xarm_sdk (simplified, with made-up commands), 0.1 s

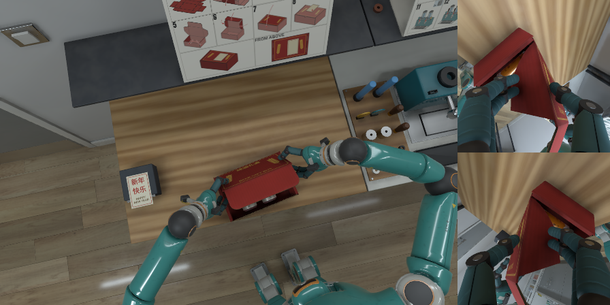R 528 -119 173, 22 55 -80, -81 -35 -47, 46, tips 0 -32 145, 12 31 147, -12 31 147. L 532 108 172, 19 -57 -80, 72 -48 51, 49, tips 0 34 146, 12 -31 146, -12 -32 147. Base. Camera 470 116 1193, 16 -7 -98, -41 -91 0
right.set_servo_cartesian([527.8, -118.6, 172.7, -149.9, 21.8, -54.2])
right.set_gripper_position(308)
right.move_thumb(0.0, -31.8, 145.5)
right.move_index(11.5, 31.0, 146.7)
right.move_middle(-11.5, 31.1, 147.0)
left.set_servo_cartesian([532.1, 108.0, 172.4, 147.6, 18.5, 44.8])
left.set_gripper_position(328)
left.move_thumb(0.0, 34.3, 145.6)
left.move_index(11.5, -31.2, 146.2)
left.move_middle(-11.5, -31.8, 146.8)
base.move(0.0, 0.0, 0.0)

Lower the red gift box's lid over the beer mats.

right.set_servo_cartesian([511.0, -120.3, 155.9, -142.7, 18.9, -50.5])
right.set_gripper_position(310)
right.move_thumb(0.0, -31.2, 145.7)
right.move_index(11.5, 30.7, 147.1)
right.move_middle(-11.5, 30.4, 147.1)
left.set_servo_cartesian([514.4, 110.8, 154.1, 140.7, 15.0, 41.0])
left.set_gripper_position(265)
left.move_thumb(0.0, 26.8, 144.1)
left.move_index(11.5, -27.1, 145.7)
left.move_middle(-11.5, -26.8, 145.8)
